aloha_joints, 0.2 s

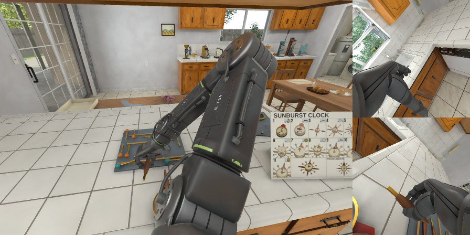R joints 25 134 -72 130 -2 9 93, 278 -464 115, 1 -3 -100, 98 22 0, 18, tips 13 23 104, 21 53 106, 6 53 105, -8 34 49, -17 32 46. L joints -2 119 25 105 108 -68 27, 466 360 389, 0 0 -100, -100 0 0, 81, tips 13 10 103, 18 -89 104, 3 -90 105, -11 -90 102, -24 -88 86. Torso joints 796. Base. Head -77 30. Camera 71 -88 572, 19 -85 -50, -98 -22 0
[-0.040, 2.077, 0.431, 1.834, 1.886, -1.182, 0.476, 1.00, 0.013, 0.010, 0.103, 0.018, -0.089, 0.104, 0.003, -0.090, 0.105, -0.011, -0.090, 0.102, -0.024, -0.088, 0.086, 0.432, 2.332, -1.251, 2.261, -0.032, 0.159, 1.628, 0.22, 0.013, 0.023, 0.104, 0.021, 0.053, 0.106, 0.006, 0.053, 0.105, -0.008, 0.034, 0.049, -0.017, 0.032, 0.046, 0.796, 0.000, 0.000, 0.000, -1.347, 0.522]

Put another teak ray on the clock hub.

[-0.040, 2.077, 0.431, 1.834, 1.886, -1.182, 0.476, 1.00, 0.013, 0.010, 0.103, 0.018, -0.089, 0.104, 0.003, -0.090, 0.105, -0.011, -0.090, 0.102, -0.024, -0.088, 0.086, 0.446, 2.283, -1.205, 2.234, -0.201, 0.353, 1.554, 0.04, 0.015, 0.041, 0.099, 0.019, 0.043, 0.103, 0.005, 0.045, 0.102, -0.008, 0.034, 0.049, -0.017, 0.032, 0.045, 0.796, 0.000, 0.000, 0.000, -1.346, 0.522]
